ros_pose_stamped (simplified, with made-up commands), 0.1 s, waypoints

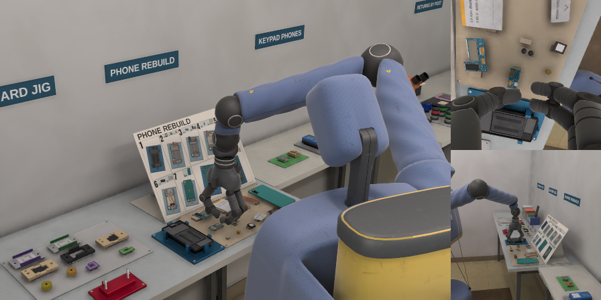R 712 0 52, 0 5 -100, -85 -52 -3, 13, tips 0 -19 158, 15 17 160, -15 17 160. Base. Camera -699 555 935, 85 -34 -40, -37 -93 1
pose: {position: {x: 0.7120, y: -0.0003, z: 0.0521}, orientation: {x: -0.873, y: 0.487, z: 0.011, w: 0.021}}
gripper: {position: 0.0128}
thumb: {thumb_x: 0.0000, thumb_y: -0.0186, thumb_z: 0.1584}
index: {index_x: 0.0152, index_y: 0.0168, index_z: 0.1599}
middle: {middle_x: -0.0152, middle_y: 0.0167, middle_z: 0.1598}
base: {forward: 0.0000, left: 0.0000, turn_left: 0.000}

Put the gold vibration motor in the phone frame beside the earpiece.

pose: {position: {x: 0.6975, y: -0.0398, z: 0.0431}, orientation: {x: -0.873, y: 0.487, z: 0.025, w: 0.029}}
thumb: {thumb_x: 0.0000, thumb_y: -0.0178, thumb_z: 0.1583}
index: {index_x: 0.0152, index_y: 0.0167, index_z: 0.1598}
middle: {middle_x: -0.0152, middle_y: 0.0165, middle_z: 0.1607}
base: {forward: -0.0005, left: 0.0005, turn_left: 0.000}
